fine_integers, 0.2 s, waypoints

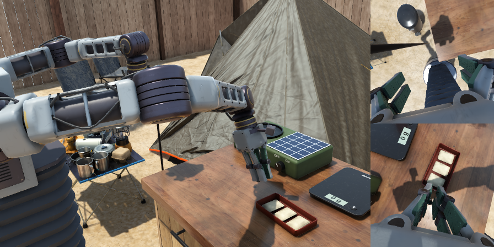R 677 -400 89, 1 -39 -92, -100 -4 0, 12. L 507 -16 229, 0 0 -100, 0 -100 0, 112. Camera -8 -1035 652, 51 77 -39, 81 -58 -7
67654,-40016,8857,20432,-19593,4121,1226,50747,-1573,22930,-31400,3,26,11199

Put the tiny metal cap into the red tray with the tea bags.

67082,-45052,8669,19925,-19940,4109,0,50760,-1572,22927,-31405,1,13,11200
